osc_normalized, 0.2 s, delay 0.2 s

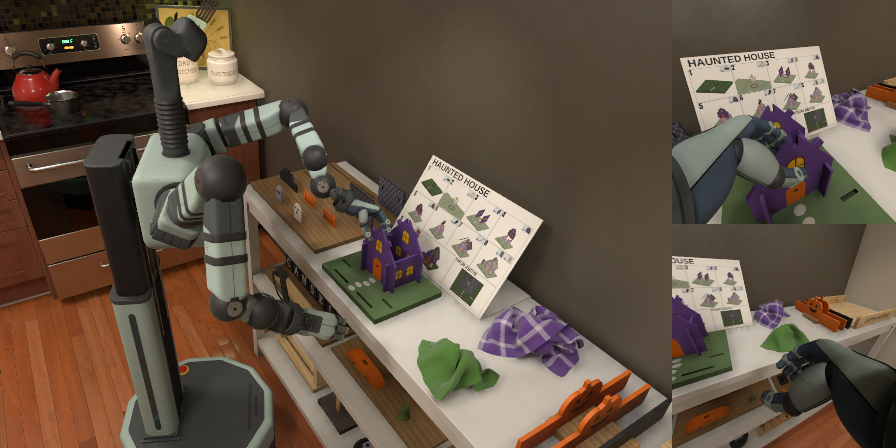R 400 -395 139, 30 64 -71, 91 -42 0, 34, tips 13 16 104, 18 62 105, 4 63 105, -10 64 103. L 565 -99 158, 29 -65 -71, -92 -38 -3, 35, tips 13 -16 105, 18 -63 105, 3 -63 106, -10 -67 102. Base. Camera 288 -1240 943, 12 83 -54, 99 -12 3

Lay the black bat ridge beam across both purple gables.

[0.000, 0.000, 0.000, 0.000, 0.000, 0.000, 0.16, 0.000, 0.000, 0.000, 0.000, 0.000, 0.000, 0.000, 0.000, 0.000, 0.000, 0.000, 0.000, -0.024, 0.132, 0.094, 0.000, 0.000, 0.000, 0.14, 0.000, 0.000, 0.000, 0.000, 0.000, 0.000, 0.000, 0.000, 0.000, 0.000, 0.008, 0.000, 0.000, 0.000, 0.000]
